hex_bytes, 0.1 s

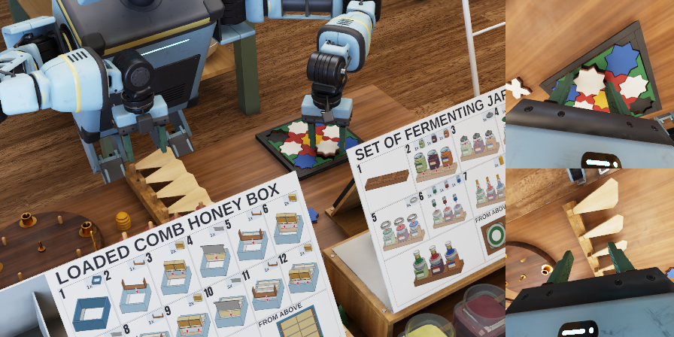R -295 1002 1365, -1 100 0, 93 1 38, 64. L 115 1090 1477, 1 100 0, -96 1 27, 59. Base. Camera 1132, -4 62 79, 100 6 0

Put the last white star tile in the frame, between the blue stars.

8008008008008008006A781481180F8008008007CC800800800
